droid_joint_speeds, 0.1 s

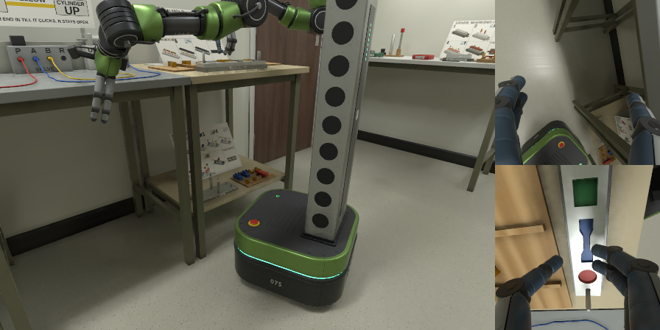R joints -38 -11 124 -35 -86 -124, 397 -53 930, 8 5 -100, -92 38 -6, 37, tips 0 -28 146, 12 26 146, -12 26 147. L joints 68 7 80 61 -91 65, 387 587 822, 44 6 -90, 72 -62 31, 126, tips 0 75 145, 12 -74 147, -12 -74 147. Torso joints 679. Base. Camera -309 1108 974, 42 -82 -39, -89 -46 1

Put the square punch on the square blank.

[0.42, -0.19, -0.24, -0.18, 1.66, 0.17, 0.68, 0.000, 0.000, 0.000, 0.000, 0.000, 0.000, 0.000, 0.000, 0.000, 0.00, 0.00, -0.01, 0.00, 0.00, 0.00, 0.00, 0.000, 0.000, 0.000, 0.000, 0.000, 0.000, 0.000, 0.000, 0.000, 0.000, 0.000, 0.000, 0.00]
